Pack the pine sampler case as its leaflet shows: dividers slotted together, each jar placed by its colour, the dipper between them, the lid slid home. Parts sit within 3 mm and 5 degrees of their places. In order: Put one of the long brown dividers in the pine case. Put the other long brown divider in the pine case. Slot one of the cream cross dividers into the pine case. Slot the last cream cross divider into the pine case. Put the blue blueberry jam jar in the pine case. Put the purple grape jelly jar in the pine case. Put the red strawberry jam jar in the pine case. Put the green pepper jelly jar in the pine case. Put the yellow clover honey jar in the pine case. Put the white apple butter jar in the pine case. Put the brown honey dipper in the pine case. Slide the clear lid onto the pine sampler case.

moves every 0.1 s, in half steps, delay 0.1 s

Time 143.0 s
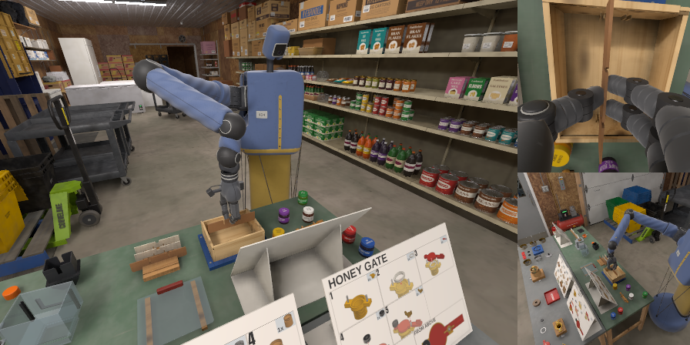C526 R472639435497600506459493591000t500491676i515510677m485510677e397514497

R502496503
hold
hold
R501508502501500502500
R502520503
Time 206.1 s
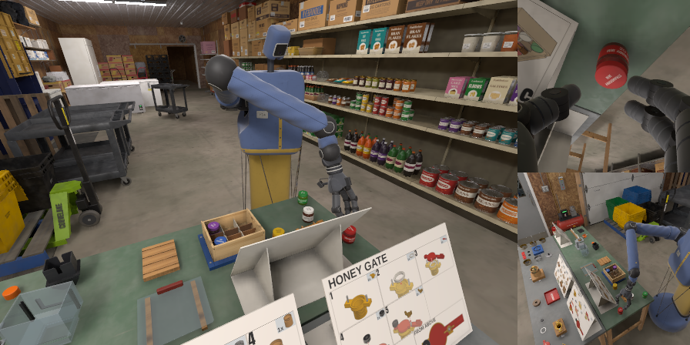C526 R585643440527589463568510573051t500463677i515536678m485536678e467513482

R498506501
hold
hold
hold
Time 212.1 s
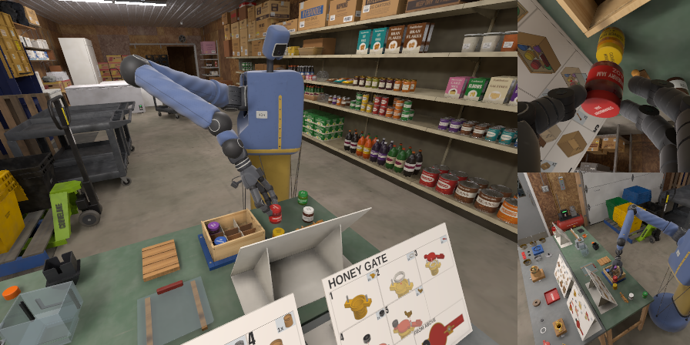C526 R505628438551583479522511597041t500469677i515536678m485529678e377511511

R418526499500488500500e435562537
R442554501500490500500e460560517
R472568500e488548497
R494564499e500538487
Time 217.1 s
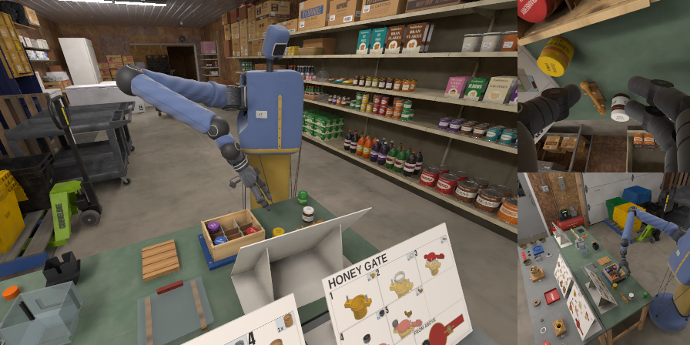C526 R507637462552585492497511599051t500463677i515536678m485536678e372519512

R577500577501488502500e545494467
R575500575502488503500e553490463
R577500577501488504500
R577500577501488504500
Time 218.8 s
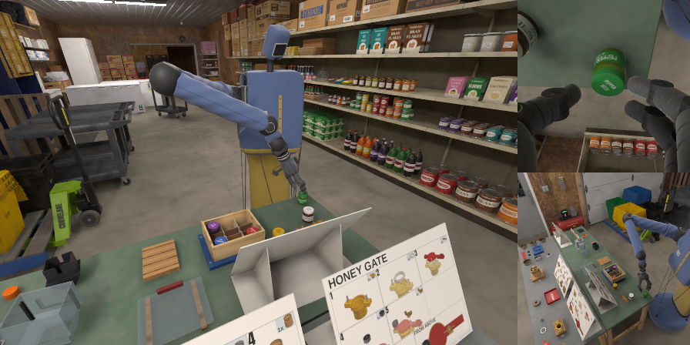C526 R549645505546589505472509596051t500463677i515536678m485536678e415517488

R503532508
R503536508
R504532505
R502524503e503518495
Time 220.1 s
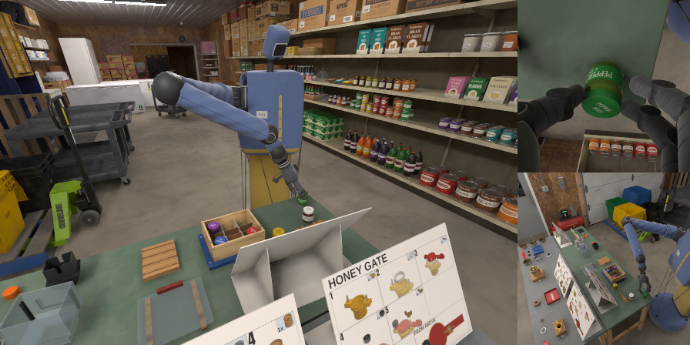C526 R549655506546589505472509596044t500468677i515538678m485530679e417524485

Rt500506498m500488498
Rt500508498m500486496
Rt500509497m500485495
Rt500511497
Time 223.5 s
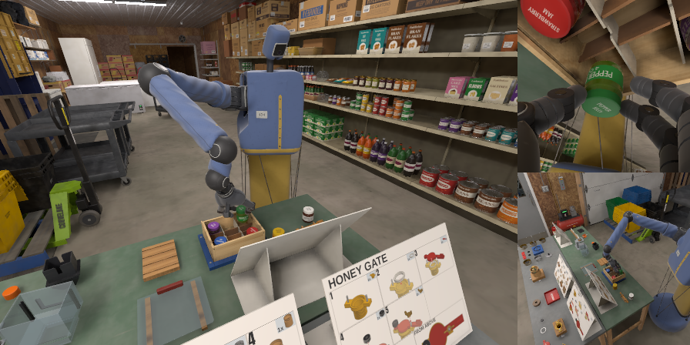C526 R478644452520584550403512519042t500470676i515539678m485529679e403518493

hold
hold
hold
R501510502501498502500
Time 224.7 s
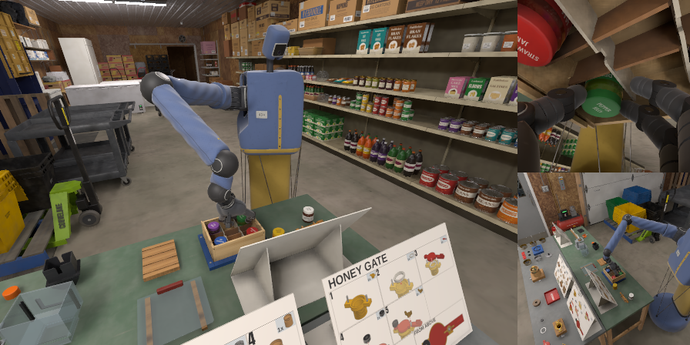C526 R478654453519584551402511519042t500470676i515539678m485529679e405524490

Rt500500501m500498499
R502498503t500500501m500499500
Rt500499500i500501500m500501500
Rt500499499i500502500m500501500
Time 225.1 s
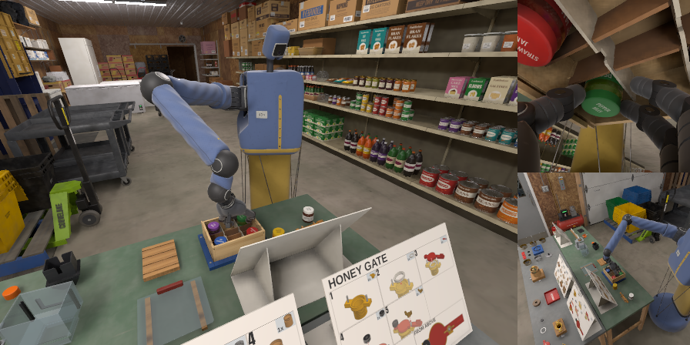C526 R478655453519584551402511519044t500468677i515539678m485530679e405524490

Ri500499500m500501500
Ri500497500
Ri500495500
Ri500495500
R501494502
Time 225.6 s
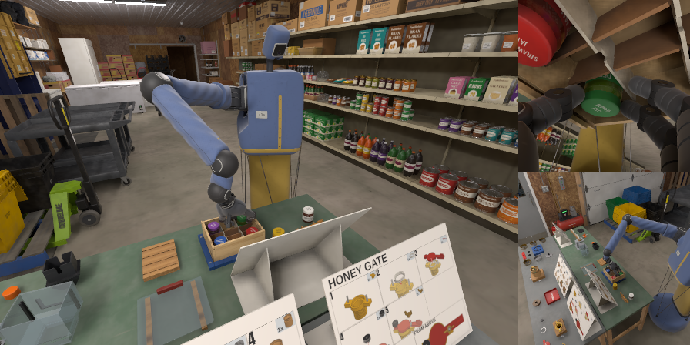C526 R478655453519584551402511519044t500467676i515536678m485531679e405525490

R500486497
R499476496t500499500m500504500
R499470496t500498500
R500468497m500503499
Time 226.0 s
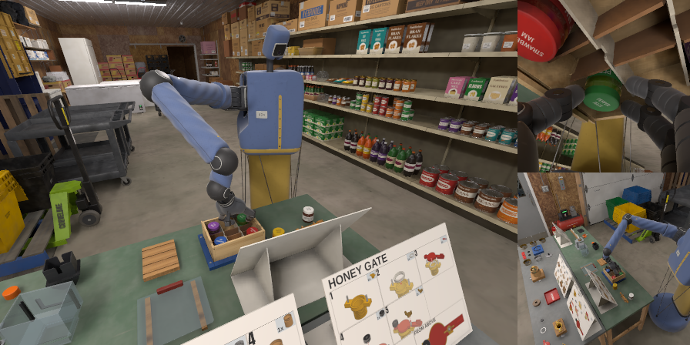C526 R478651452519584551402511519044t500467676i515534678m485532679e405523490

R502478499
Rm500500499
hold
hold
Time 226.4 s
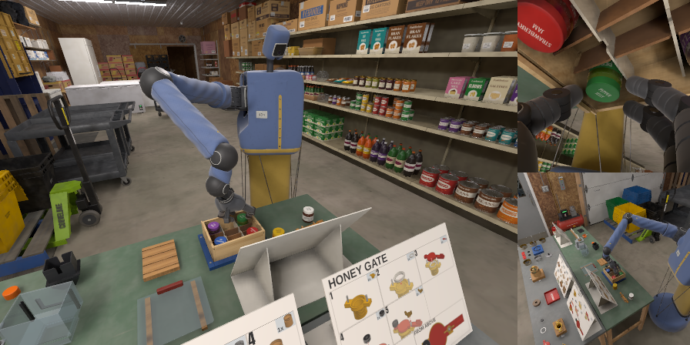C526 R477648451519584551402511519046t500465676i515534678m485534678e405520491

R502486503495502504500t500497500i500503500m500503500
R502470503489504506500
R504454505483508508500m500502500
R510446503477512510500
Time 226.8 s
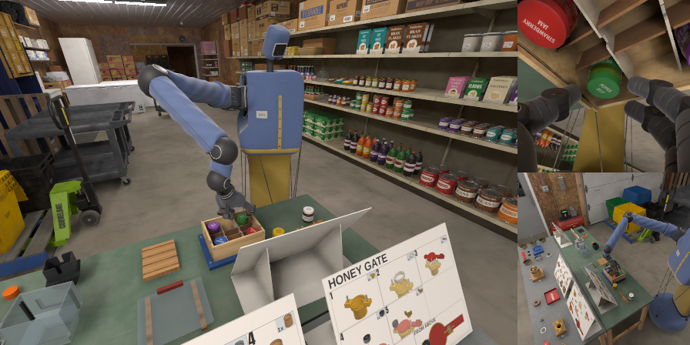C526 R477645451518587546403509521051t500463676i515536678m485536678e403518493

R527452496474514513500
R548470490473514514500
R566486483470516514500
R575496479468516515500
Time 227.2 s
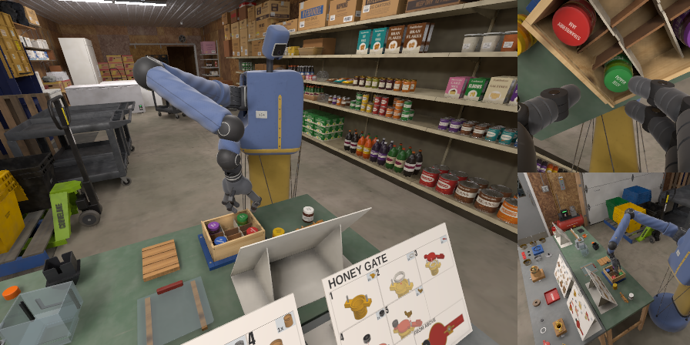C526 R485637449513596526405505529052t500462676i515536678m485536678e398512497

R577500477470516514500e551486480
R578500479470516514500e561486477
R576500480470514514500e567490475
R576502480468514515500e577492472
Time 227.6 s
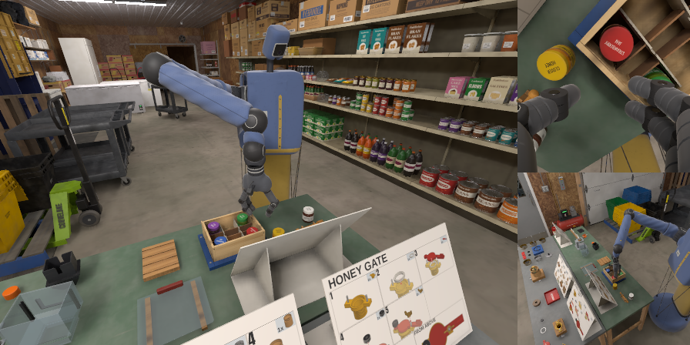C526 R501637444505600504408503540052t500462676i515536678m485536678e408508494

R572504478468516515500e586492473
R569510481468516515500e591496473
R553520486472514512500e584504477
R533530494473512511500
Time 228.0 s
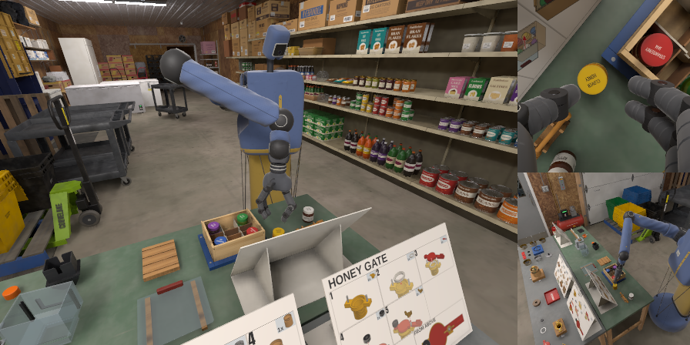C526 R515639439494598482413504550052t500462676i515536678m485536678e427506488

R516530498479508509500
R508524501487504506500
R502512503
hold
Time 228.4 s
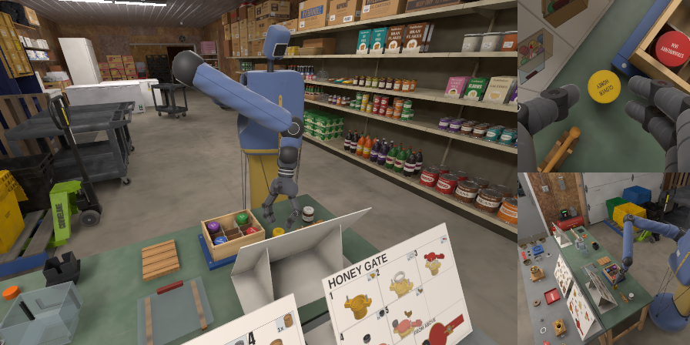C526 R518645438488595471416506554052t500462676i515536678m485536678e438508485

R501498502498502501500
hold
hold
hold
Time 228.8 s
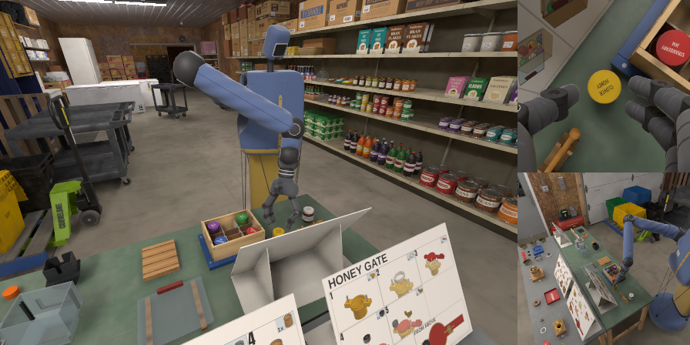C526 R519645438487594470416506554052t500462676i515536678m485536678e439508485

hold
R500498503
hold
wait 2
R502510503
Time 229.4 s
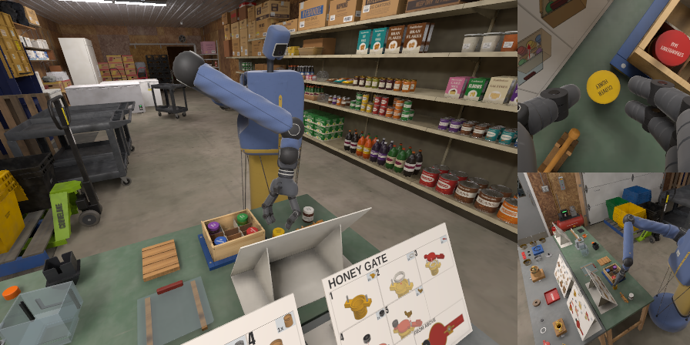C526 R518645438487595470416506554052t500462676i515536678m485536678e439508485

R505522506
R507530505
R505534503
R502530503
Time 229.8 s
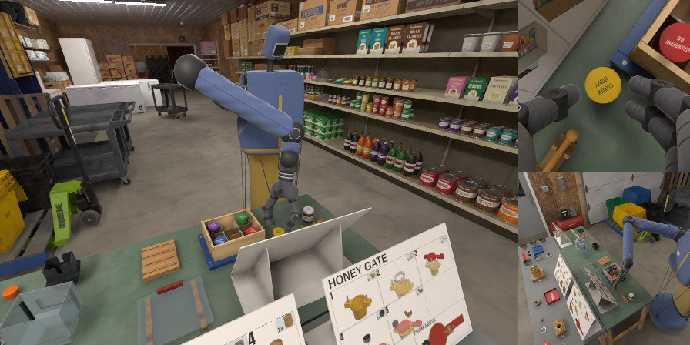C526 R519650438487595470416506554052t500462676i515536678m485536678e440511484

R502522503
R502510503
hold
hold
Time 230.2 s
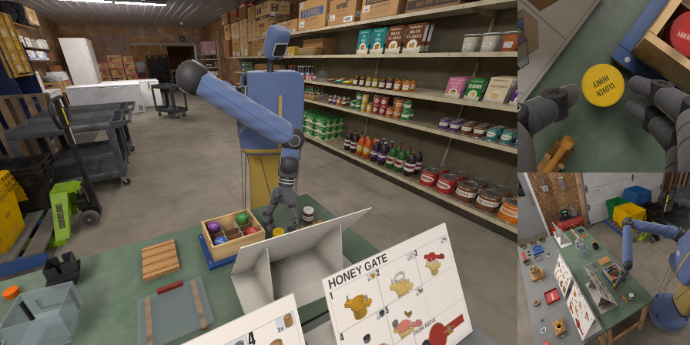C526 R519656439487595470416506554052t500462676i515536678m485536678e441515482

hold
hold
hold
R503496500
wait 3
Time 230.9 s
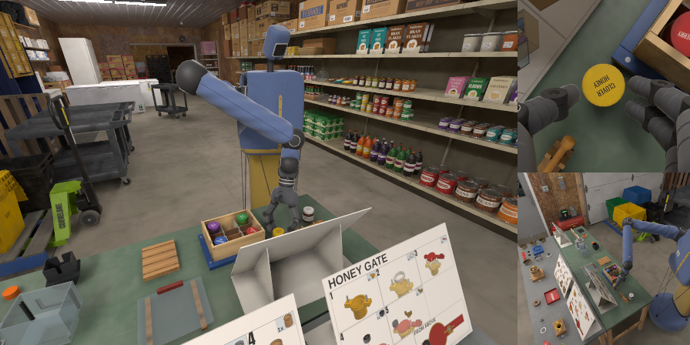C526 R519655439487595470416506554052t500462676i515536678m485536678e441515482

Rt500508500i500490500m500506500
hold
hold
Rt500504500i500492499
Rt500506500i500488498
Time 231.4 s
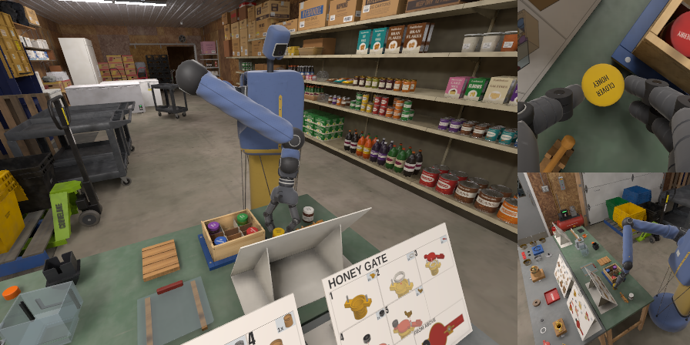C526 R519655439487595470416506554046t500467677i515531679m485542678e441515482

Rt500508499i500486497
Rt500511499i500485496
Rt500512498i500483495
Rt500514497
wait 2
R501490502
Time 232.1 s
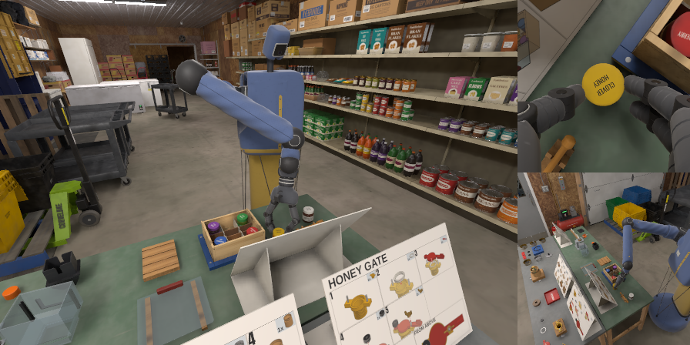C526 R519655439487594470416506554045t500469678i515530679m485542678e441515482

R501478502501498502500
R501458502500498500500e492474509
R502440503499498498500e488462514
R502418503499496498500e482452519
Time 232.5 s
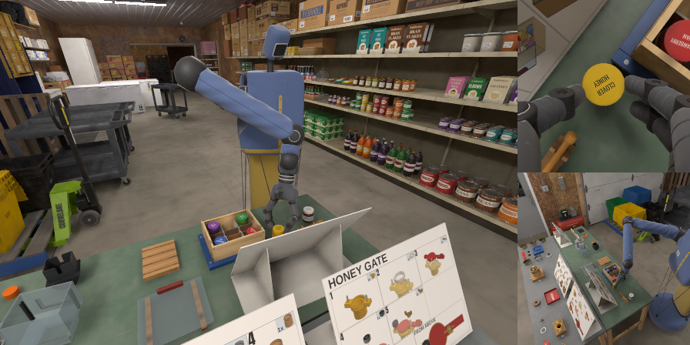C526 R519649438488595470416506553045t500469678i515531679m485542678e440512484

R498408501500494500500e473448524
R476414499500494500500e456452528
R451432496499494498500e435464531
R424460491499494498500e415482532
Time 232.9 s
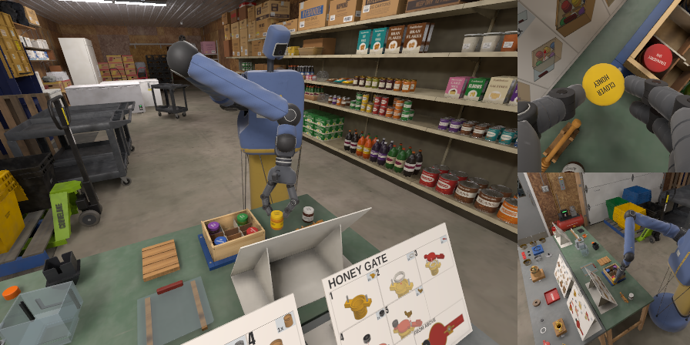C526 R515632438490594468414508550044t500469678i515531679m485542678e434500489

R406484491499494498500e404498530
R400492490499494498500e401506533
R402494489500494500500e405508535
R403496490500494500500e407510538
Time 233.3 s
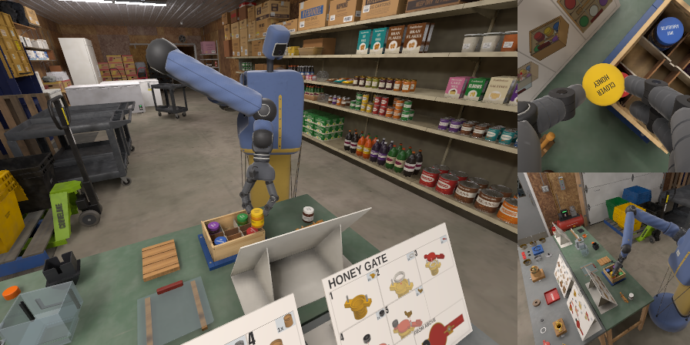C526 R495629435493594467411509545044t500469678i515531679m485542678e414497496

R410502490499494498500e412514537
R431530494497496500500
R462560497
R486568498
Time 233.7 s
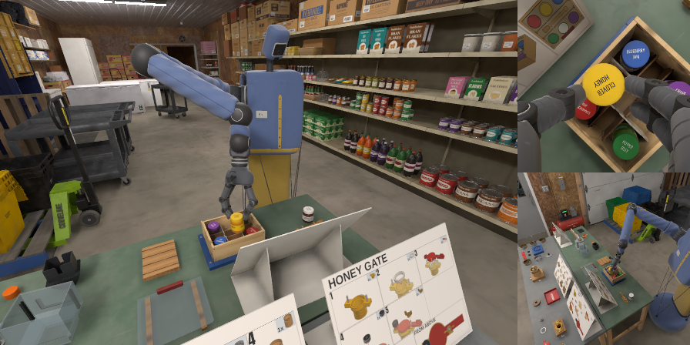C526 R478633433495594466410510542044t500469678i515531679m485542678e396501503

R498558501
R504544505e489550486
R504530505e481558489
R501514504e485542494
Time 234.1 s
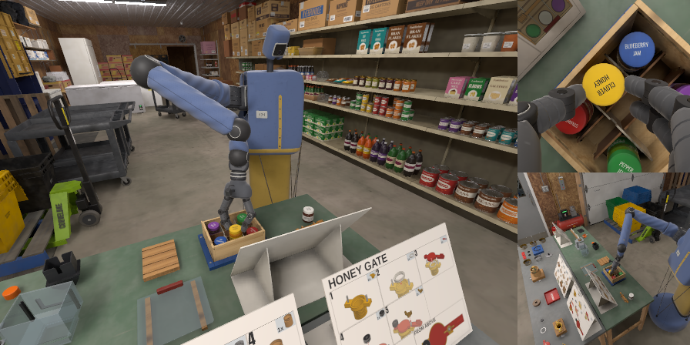C526 R477646432495594466410510542044t500469678i515531679m485542678e395510499

R501502502
hold
hold
R500508500499498498500
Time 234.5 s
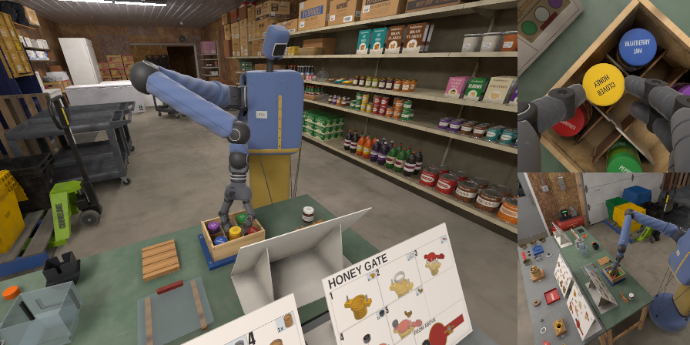C526 R476647433495594466410510542044t500469678i515531679m485542678e393515498

R500520500499496498500
R500522500499496498500
R503516500
R501512502
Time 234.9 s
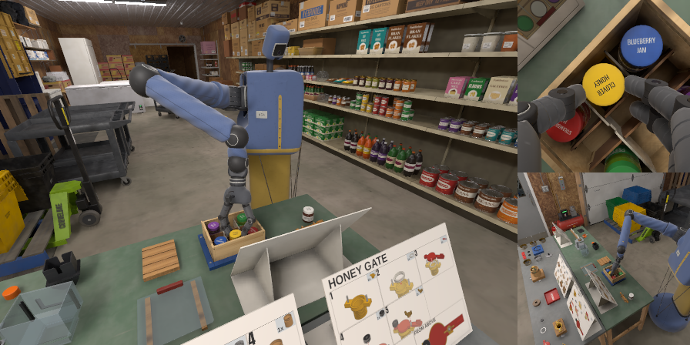C526 R476652432497594466409511540044t500469678i515531679m485542678e392518498

R502508503
hold
hold
hold
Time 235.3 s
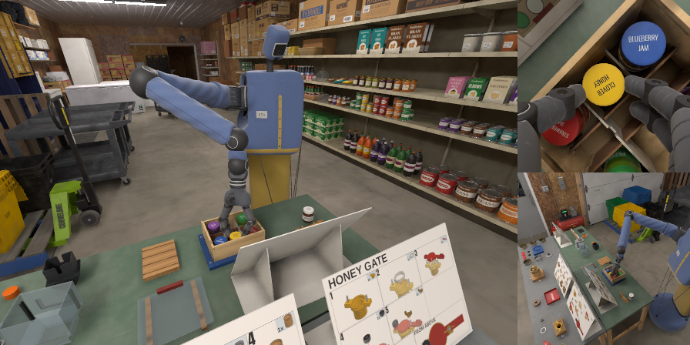C526 R476653432496594465409511540044t500469678i515531679m485542678e392520498

R503500500t500500499i500497499
Ri500499500
Rt500499500i500501500m500501500
Rt500499500i500502500m500503500
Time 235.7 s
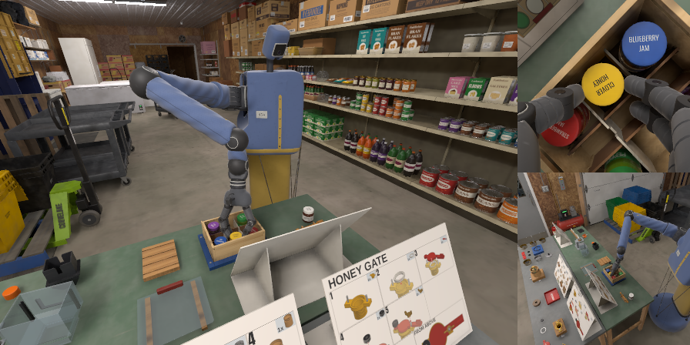C526 R476654432496594465409511540047t500467678i515531679m485542678e392520498

Rt500499500i500503500m500502500
R501494502t500499500i500502500m500499500
R501492502m500497500
R502484503m500494500
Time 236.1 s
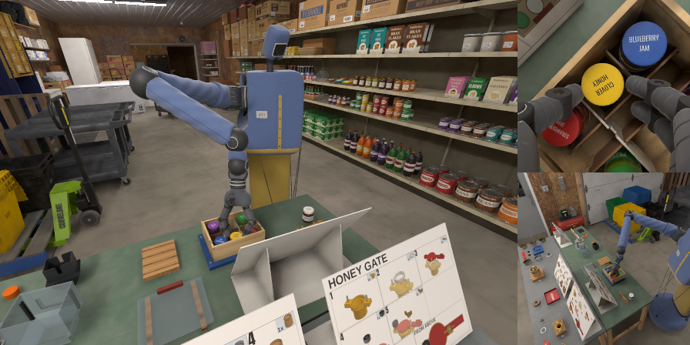C526 R476653432497594465409511540050t500466678i515534679m485543678e392520498

R504474502m500493500
R503468500t500499500i500502500m500493500
R503468500t500497499i500501499m500495500
R501480502t500498499
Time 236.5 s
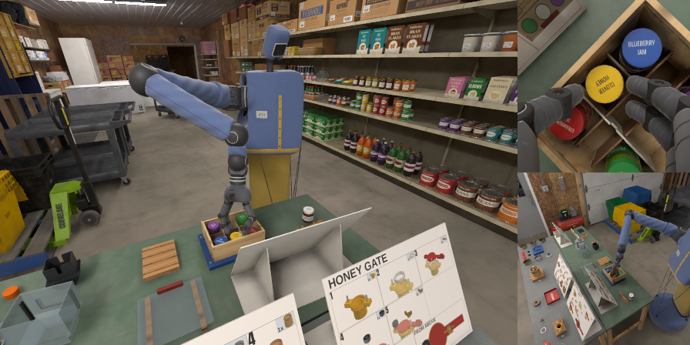C526 R476649432497594465409511540047t500465678i515535679m485536678e391518499

Rt500499499
Ri500499500
hold
R504494502t500498500i500502500m500502500e498498501
R502480503500494500500e495488507
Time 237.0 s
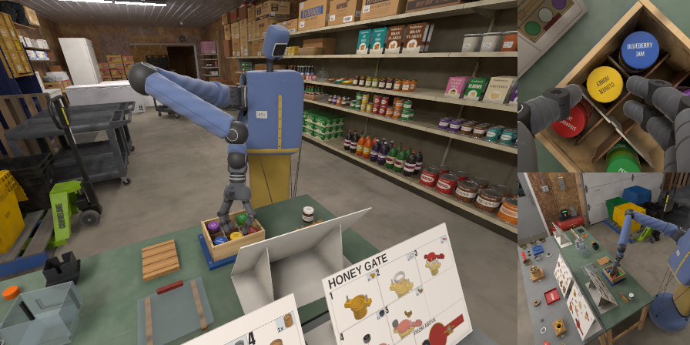C526 R476647432497594465409511540048t500464677i515534678m485534678e391516499

R504464505498488501500
R511448507495482504500
R523444513494474505500
R550458524494470505500
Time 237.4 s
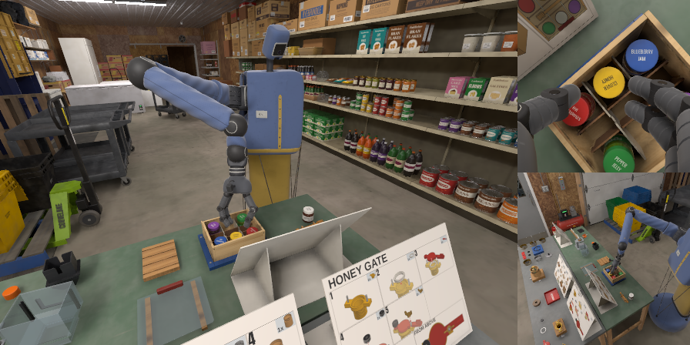C526 R478639433499593463405511530052t500462677i515537678m485536678e390512502

R578480537495466507500e533484487
R592496542493466508500e548488477
R596498544492466506500e550492476
R595498545494466505500e550496476
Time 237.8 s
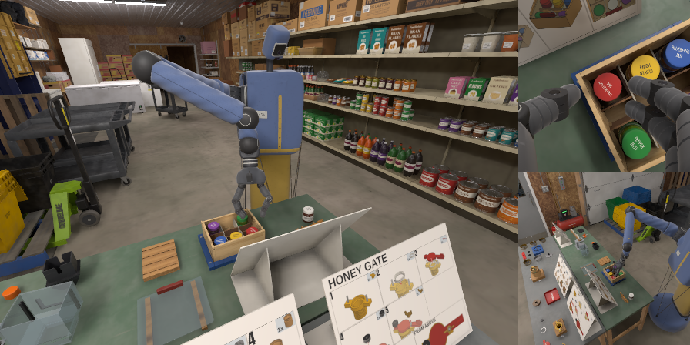C526 R494636440504591459400507505052t500462677i515537678m485536678e397507500

R595498545494466505500
R596502546492466506500
R596500546492466506500
R595500545494466505500e564498477
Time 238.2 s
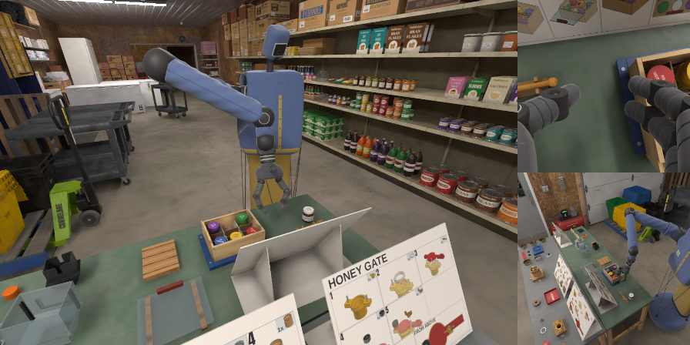C526 R515636450511589456402502479052t500462677i515537678m485536678e410505494

R597500545494466505500
R595500545494466505500
R595500545494466505500
R593500543494466505500e569500484
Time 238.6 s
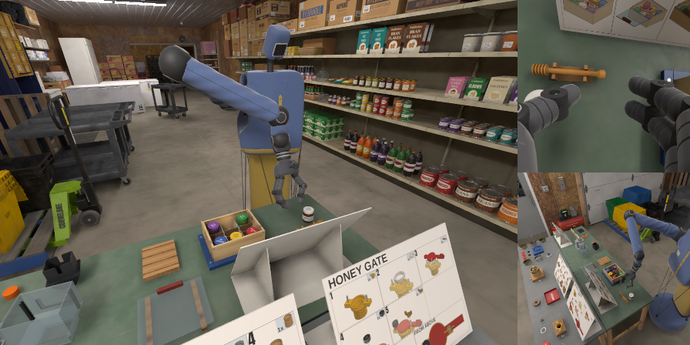C526 R535636460519587455411496455052t500462677i515537678m485536678e426504489

R592504542492466506500e569502484
R574514535494470505500
R551528526495474504500
R527532514496478501500
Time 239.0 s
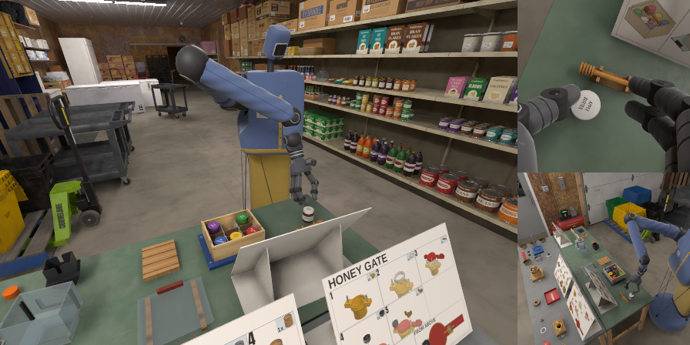C526 R553639468525586456424489436052t500462677i515537678m485536678e442504486

R511528507496486501500
R502514503498494501500
hold
hold
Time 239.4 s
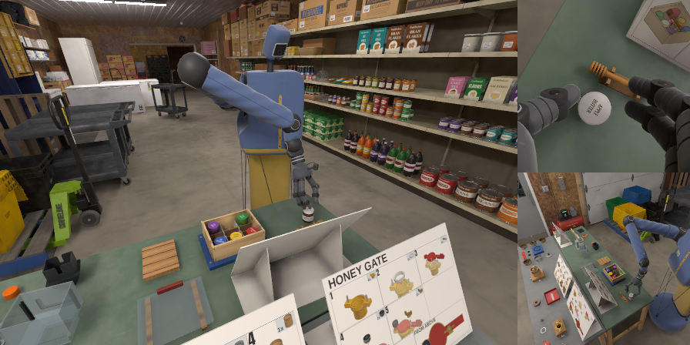C526 R555644469528586456430487430052t500462677i515537678m485536678e443509484

hold
R501510504
R503522508502500499500
R505532506
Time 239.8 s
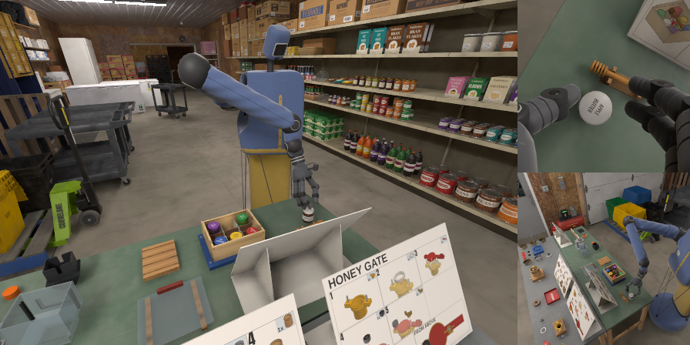C526 R555645470528586457430487430052t500462677i515537678m485536678e443510484

R504536505
R504532505e504524492
R501524504e501518494
hold
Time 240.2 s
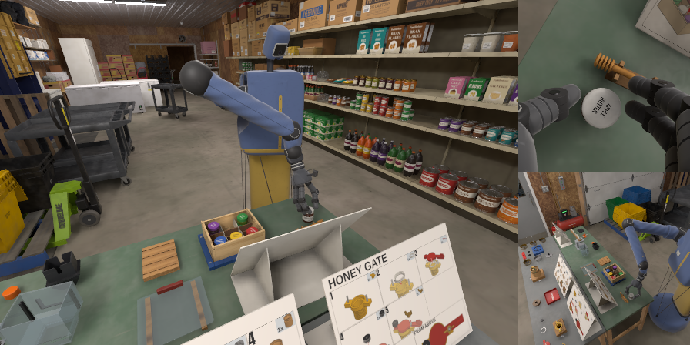C526 R556653470529586457430488429052t500462677i515537678m485536678e445516482

R501502502
hold
hold
Rt500508500i500498500m500490500
hold
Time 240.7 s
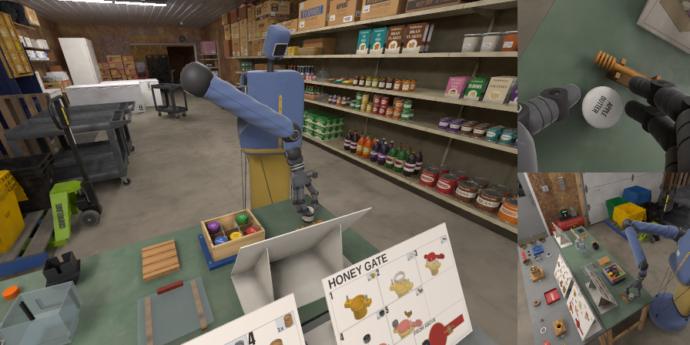C526 R555654470529586457430488429052t500462677i515537678m485536678e445517481

hold
Rt500504500m500492500
Rt500506499m500489499
Rt500509499m500486498
Rt500511497m500484496
Rt500513496m500484495
Rt500515495
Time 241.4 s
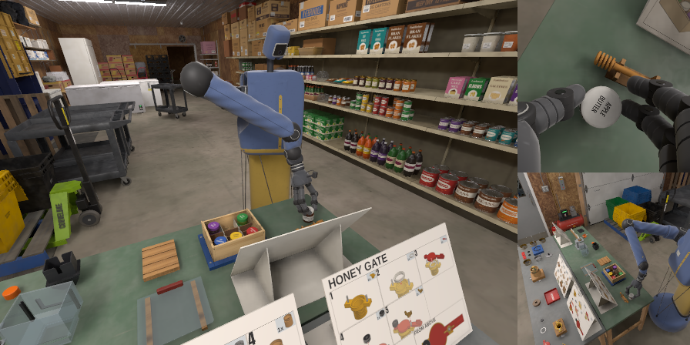C526 R555654470528586457430488429042t500468677i515535678m485530679e445517481

hold
hold
R502488503
R501476502500502500500
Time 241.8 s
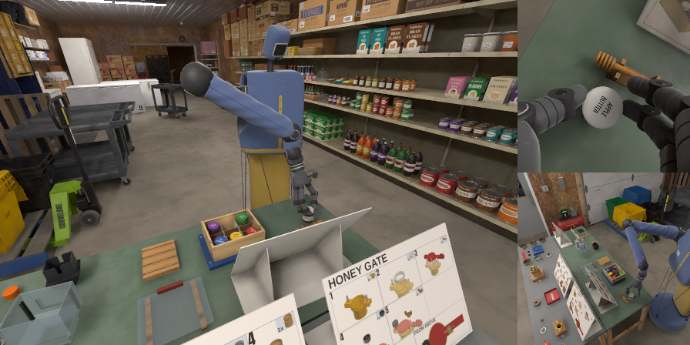C526 R555654470528586457430488429041t500470677i515535678m485531679e445517481

R503458500500506500500
R502440503500512500500
R497420502500518503500
R487408500500522503500e515422529
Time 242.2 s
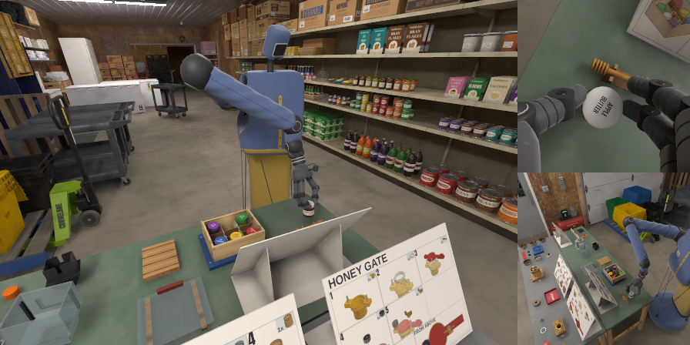C526 R555644470526586456426488434041t500470677i515535678m485531679e446510483

R464416493500526503500e497426531
R436434487501528504500e474442528
R414460482501526504500e456464525
R404482479500524503500e444484519
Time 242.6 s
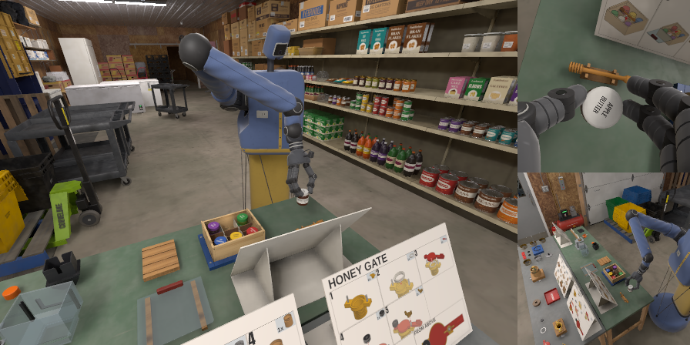C526 R545628468515586452415487449041t500470677i515535678m485531679e445495490

R404494479500524503500e440494515
R404494479501522504500e438496516
R404494479501522504500e440496517
R405496481500522503500e438498519
